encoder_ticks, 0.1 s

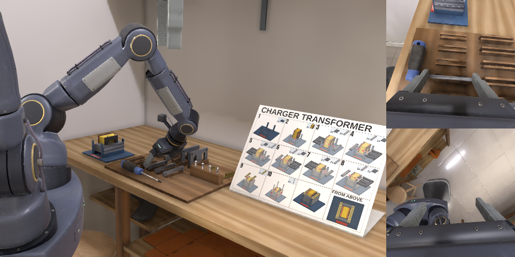R joints -93 14 -99 69 -6 111 -9, 346 -280 481, 0 0 -100, 0 -100 0, 110. L joints -13 54 -38 93 -31 57 136, 412 404 40, -38 52 -77, 81 59 -1, 96. Torso joints 526. Base. Camera 260 -889 493, 20 95 -25, 98 -20 3
994,2209,923,2832,1976,3311,1950,110,1902,2665,1615,3111,1696,2699,3596,96,526,0,0,2048

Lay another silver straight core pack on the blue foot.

991,2209,921,2832,1976,3311,1950,110,1885,2623,1606,3124,1693,2717,3581,92,526,0,0,2048
